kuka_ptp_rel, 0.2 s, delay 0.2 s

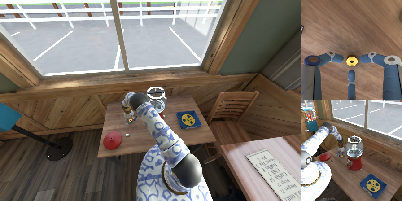R joints -29 71 1 71 -1 39 -68, 545 277 17, -1 1 -100, -13 99 1, 44, tips 0 -30 133, 25 15 132, -26 15 133. Torso joints 581. Base. Head -7 49. Camera 18 142 883, 66 -8 -75, -12 -99 0

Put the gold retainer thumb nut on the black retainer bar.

PTP_REL {A1 -0.02, A2 0.46, A3 0.01, A4 -0.40, A5 -0.02, A6 -0.05, A7 0.03}
GRIP(43.7)
